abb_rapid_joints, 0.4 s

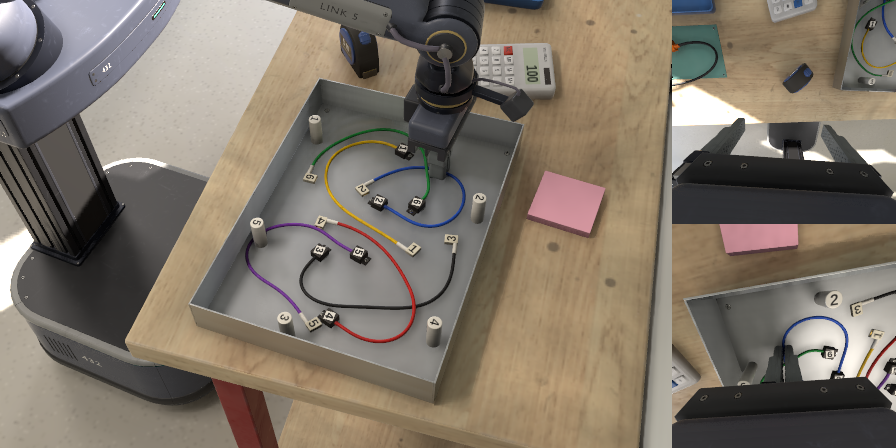R joints -16 80 -18 32 -2 73 14, 674 -66 17, 0 0 -100, -2 -100 0, 3. L joints -24 25 -6 102 -19 61 28, 431 124 174, 0 0 -100, 0 -100 0, 110. Torso joints 542. Camera 871 -722 784, -29 54 -79, 91 41 -5
T_ROB_R: MoveAbsJ [-16.3,79.8,-17.5,31.5,-2.5,73.4,14.2], vmax, fine, tool0;
T_ROB_R: g_MoveTo 3.1;
T_ROB_L: MoveAbsJ [-23.9,24.7,-6.4,102.4,-18.9,60.8,28.4], vmax, fine, tool0;
T_ROB_L: g_MoveTo 110.0;
Set_torso [541.5];

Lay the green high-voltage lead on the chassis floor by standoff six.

T_ROB_R: MoveAbsJ [-17.3,75.4,-18.6,30.6,-1.8,75.5,21.2], vmax, fine, tool0;
T_ROB_R: g_MoveTo 0.0;
